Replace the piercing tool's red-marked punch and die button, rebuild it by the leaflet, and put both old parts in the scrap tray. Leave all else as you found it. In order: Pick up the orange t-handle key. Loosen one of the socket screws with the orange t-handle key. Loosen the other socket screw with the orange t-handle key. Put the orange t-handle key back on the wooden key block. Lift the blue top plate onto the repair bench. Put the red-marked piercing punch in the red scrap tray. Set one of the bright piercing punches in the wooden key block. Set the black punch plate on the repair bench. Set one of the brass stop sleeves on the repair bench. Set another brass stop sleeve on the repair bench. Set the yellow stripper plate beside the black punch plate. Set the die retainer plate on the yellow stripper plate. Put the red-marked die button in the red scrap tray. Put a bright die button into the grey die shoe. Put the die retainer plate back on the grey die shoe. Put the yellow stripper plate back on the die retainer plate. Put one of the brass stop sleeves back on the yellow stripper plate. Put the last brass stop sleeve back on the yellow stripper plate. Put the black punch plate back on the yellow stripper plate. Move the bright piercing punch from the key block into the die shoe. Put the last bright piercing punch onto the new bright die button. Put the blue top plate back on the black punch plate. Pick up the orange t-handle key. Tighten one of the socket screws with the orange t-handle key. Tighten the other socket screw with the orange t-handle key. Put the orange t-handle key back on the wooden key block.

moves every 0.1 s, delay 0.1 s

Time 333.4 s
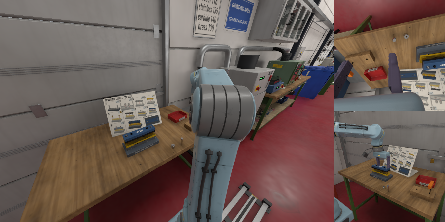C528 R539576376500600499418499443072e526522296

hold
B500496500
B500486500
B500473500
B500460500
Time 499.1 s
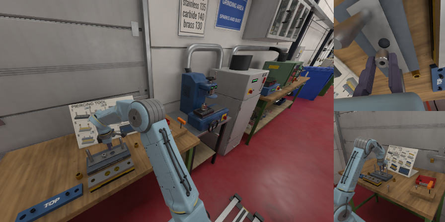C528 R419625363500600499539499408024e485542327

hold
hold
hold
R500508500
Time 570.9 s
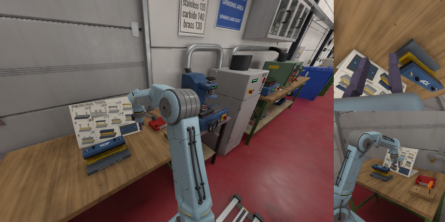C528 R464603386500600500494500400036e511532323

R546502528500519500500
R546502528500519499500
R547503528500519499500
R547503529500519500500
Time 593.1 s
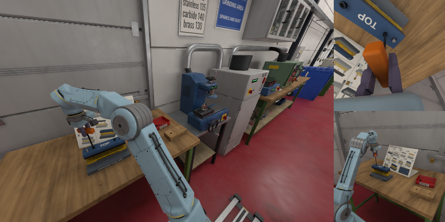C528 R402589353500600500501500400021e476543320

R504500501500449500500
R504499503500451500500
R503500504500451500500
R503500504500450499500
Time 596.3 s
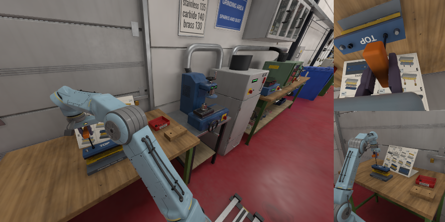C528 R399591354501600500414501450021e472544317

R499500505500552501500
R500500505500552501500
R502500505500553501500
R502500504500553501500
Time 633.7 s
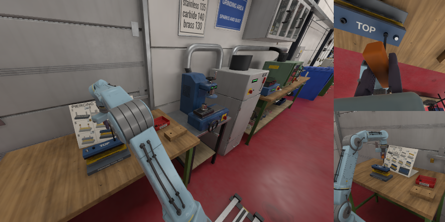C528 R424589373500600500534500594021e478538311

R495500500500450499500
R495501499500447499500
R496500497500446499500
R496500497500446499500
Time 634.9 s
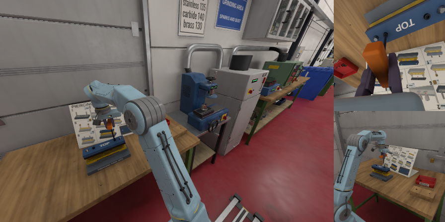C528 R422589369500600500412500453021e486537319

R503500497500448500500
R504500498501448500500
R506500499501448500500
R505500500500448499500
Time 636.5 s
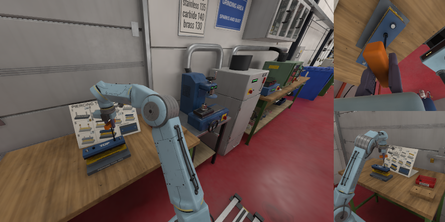C528 R427590371500600500600500491021e496538328

R500504500
hold
hold
R500500499500511500500
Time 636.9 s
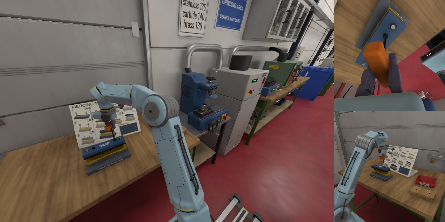C528 R427591371500600500600500492021e497538328

R499500498500523500500
R499500497500535500500
R498500496500544500500
R497500496500549500500
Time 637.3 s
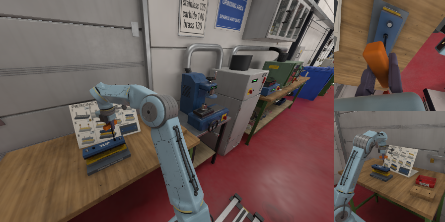C528 R426591370500600500588500453021e496538326

R497500496500550500500
R496500497500551501500
R496500498500550501500
R495500498500551500500
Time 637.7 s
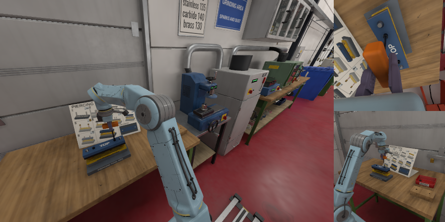C528 R425591368500600500531500405021e493536323

R495500499500552500500
R495500500500553501500
R495500502500553501500
R495500502499553501500e493503499
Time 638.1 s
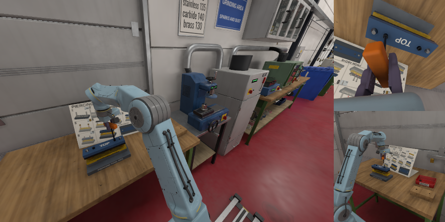C528 R423591368500600500454500411021e489536320

R496500503499552501500e494503500
R497500504500552501500
R498500504500552500500
R498500505500552501500
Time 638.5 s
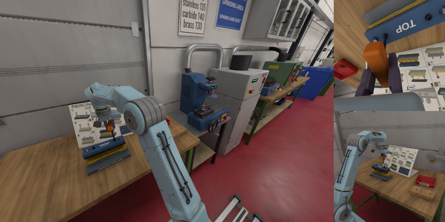C528 R421591369500600500404500471021e486537319

R500500505500553501500
R500500505500553501500
R502500504500552501500
R502500504500553501500
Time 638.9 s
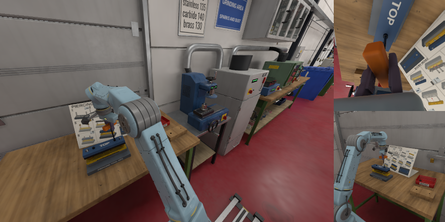C528 R421591372500600500413500549021e482538317

R503500504499552501500
R504500503499552501500
R504500502500553501500
R505500501500553500500
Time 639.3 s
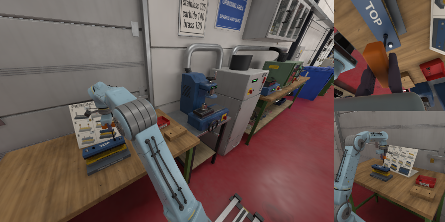C528 R423591373500600500474500596021e480538315

R504500500500551500500
R504500499500548501500
R504500499500539501500
R502500499500527501500
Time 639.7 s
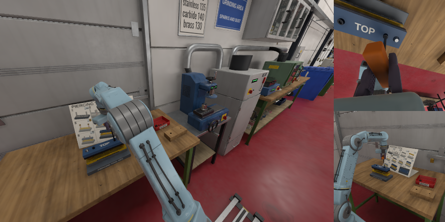C528 R425592373500600500547500588021e478538311

R501499499500513500500
R500499500500500500500
R500496500500494500500
R500492500500494500500
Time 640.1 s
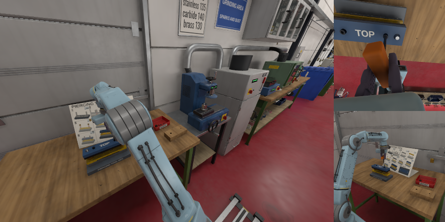C528 R425591373500600500559500581021e477538310

R499493501500488500500
R498497501500476500500
R497500501500464499500
R495500500500454499500
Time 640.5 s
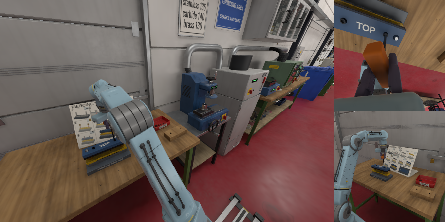C528 R425589373500600500541500591021e478538311

R495500500500449499500
R495500499500447499500
R496500498500445500500
R496500497500446500500e508500508
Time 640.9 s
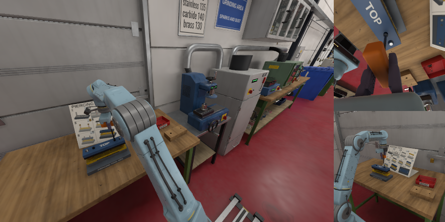C528 R422589373500600500459500591021e479538314

R497500496500445499500e508500508
R498500496500446499500
R499500495500446499500
R500500494500445500500
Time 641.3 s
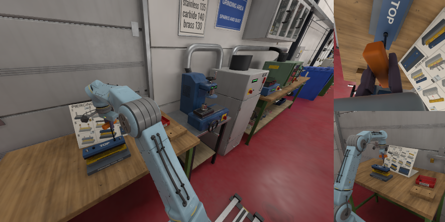C528 R421589371500600500405500531021e482538317

R500500495500446500500
R501499496501448500500
R502499496501448499500
R504499496501448499500
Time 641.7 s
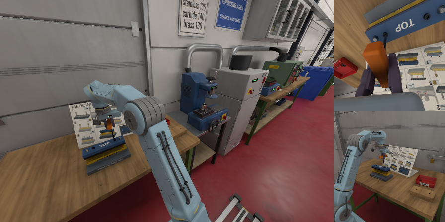C528 R421589369500600500408500461021e486537318

R504500497500448500500
R505500498500448500500
R505500499500448499500
R504500500500449499500
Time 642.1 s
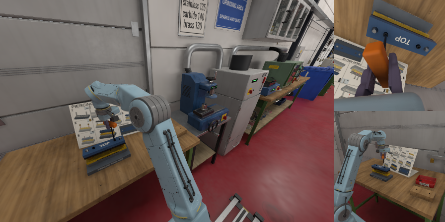C528 R423589368500600500472500404021e489536320

R504500501500448500500
R505500502500449500500
R505500502501450500500
R503500503500450500500e509502510
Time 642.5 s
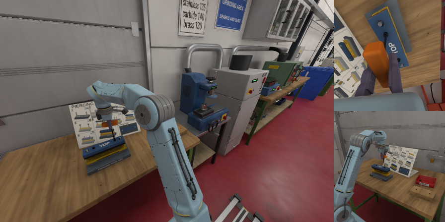C528 R425589368500600500539500408021e492536322

R503500504500450500500
R502500505500454500500
R501500503500458500500
R500501503500468500500
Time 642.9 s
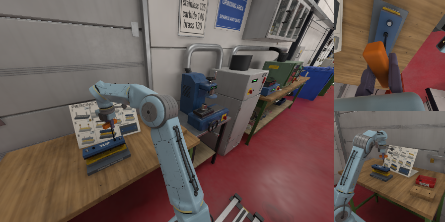C528 R426589370500600500591500458021e495537326

R500502502500480500500
R500502501500490500500
R500503500
R500504500
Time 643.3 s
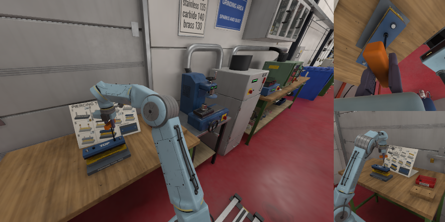C528 R426590371500600500600500491021e496538328

R500504499
R500503500501500500500
hold
hold
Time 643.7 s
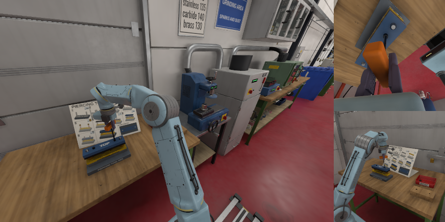C528 R427592371500600500600500492021e496538328

R500500499500510500500
R500500498500522500500
R499500497500534500500
R498500496500544500500
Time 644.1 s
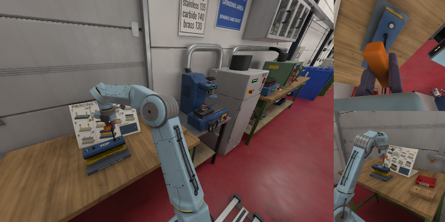C528 R426592370500600500595500470021e496538327

R498500496500550500500
R497500496500550501500
R496500497500551501500
R495500498500551500500
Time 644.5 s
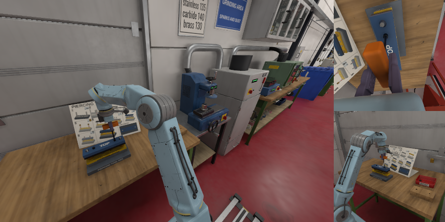C528 R425592368500600500549500413021e494536323

R495500499500551500500
R495500500500552501500
R495500500500552501500
R495500501500551501500e494502498
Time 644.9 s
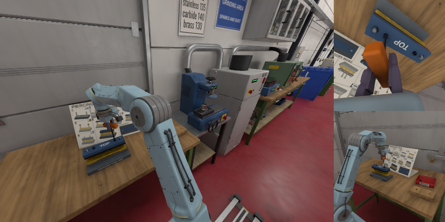C528 R423592368500600500473500404021e490536320

R496500502500551501500
R496500503499552501500
R497500504500552501500
R497500504500553500500
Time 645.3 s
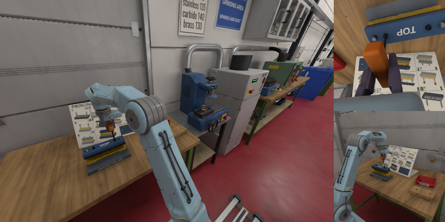C528 R422592369500600500413500451021e487537319

R498500505500554501500
R500500505500554501500
R501500505500554501500
R501500505500554501500
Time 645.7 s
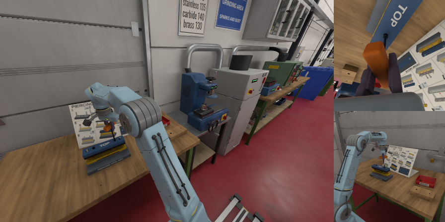C528 R421592371500600500402500520021e483538317

R502500504500555501500
R503500504500554501500
R504500503500553501500
R505500502500554501500
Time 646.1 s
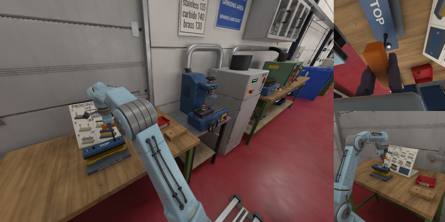C528 R422592373500600500457500590021e480538315

R505500501500555501500
R505500500500555501500
R505499499500553501500
R504499498500549500500
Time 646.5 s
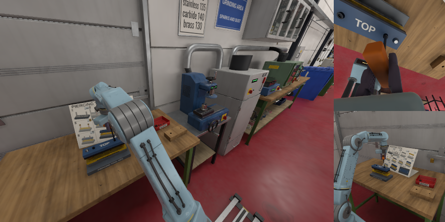C528 R424592373500600500528500596021e478538311

R503499498500543500500
R502499498500532500500
R501500499500521500500
R501500499500511500500
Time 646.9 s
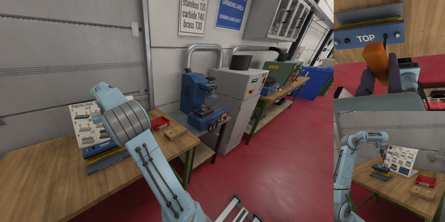C528 R426592372500600500579500561021e476538308

R500500500500505500500
hold
hold
R499499500500495500500
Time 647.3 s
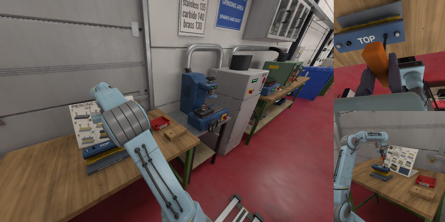C528 R426592372500600500582500557021e476538308

R499499501500489500500
R499499501500492500500
hold
R500500500
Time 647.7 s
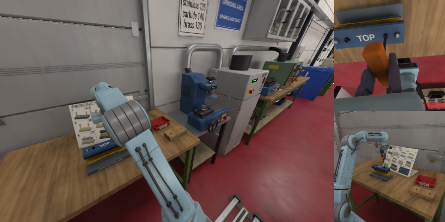C528 R426592373500600500576500565021e476538308

hold
R500498500
R500492500
R503486501500497500500
R517488508500486500500
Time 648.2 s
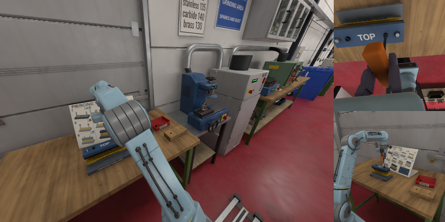C528 R426589373500600500575500566021e476538309

R531493516500473500500
R541501521500465499500e526492511
R544508522500461499500
R545510522500461499500
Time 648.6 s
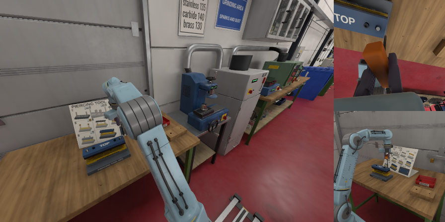C528 R437587379500600500547500588021e484535312

R546510523500460499500
R546510524500459499500
R545510523500460499500
R546511523500459499500
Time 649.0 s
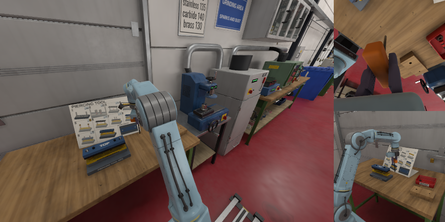C528 R459593390500600500482500598021e494533317

R546510523500459500500
R545510523500460500500
R546510523500460499500
R546510523500459499500
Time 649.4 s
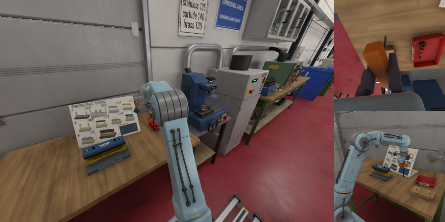C528 R479597401499600500428500570021e503533323

R545510523500460499500
R545510522500460499500
R545510522500460499500
R545510523501460500500
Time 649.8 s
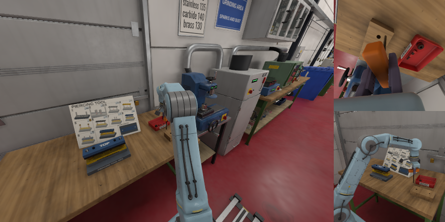C528 R499602411500600499401500516021e512536331

R545510523500460500500
R543510521500462499500
R538509519501466499500
R529506514501474500500
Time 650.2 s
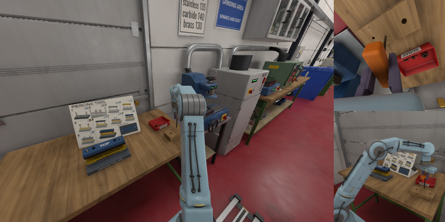C528 R518606421500600500409500459021e522542340

R519504509500483500500
R509502505500491499500
hold
hold
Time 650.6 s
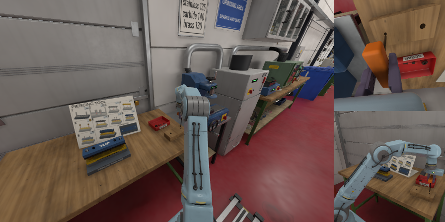C528 R525608425500600500420500439021e528545344

R500499499
R500500500
R500506500499500500500
R500512501498500499500
R500514501
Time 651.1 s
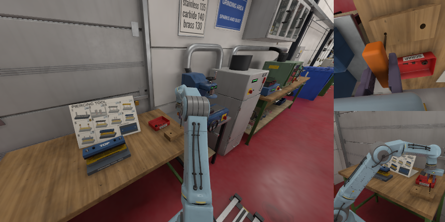C528 R525608425500600500420500440021e528546344

R500513501
R500508500
hold
hold
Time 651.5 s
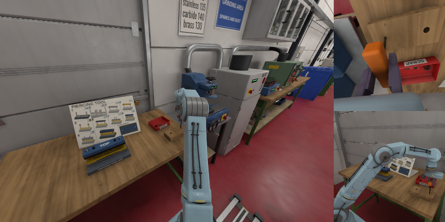C528 R525614425501600498420500440021e527547346

hold
R500506500
R500512500
R500515500
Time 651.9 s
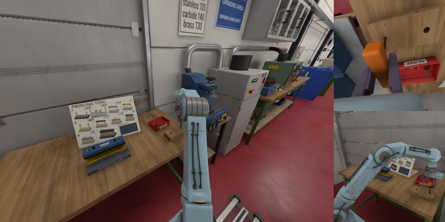C528 R525615425501600498420500440021e527547346

R500512500
R500507500
hold
hold
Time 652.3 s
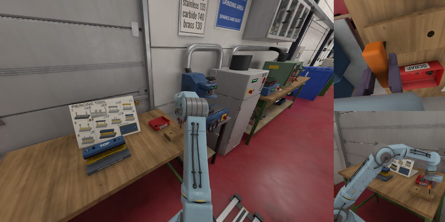C528 R525620425501600498420500440021e528548347

R500500500500500500515
hold
hold
hold
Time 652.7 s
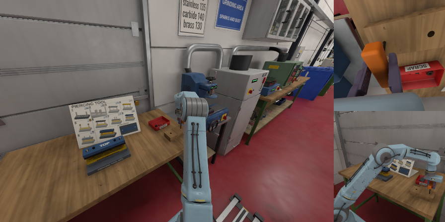C528 R525620425501600498420500440030e528548347

hold
hold
R498494498500500500524
R496487497
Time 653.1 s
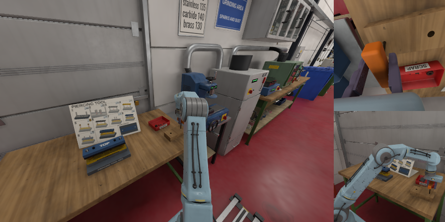C528 R525620425501600498420500440036e528548347

R496475497
R499465499
R500458500
R500455500
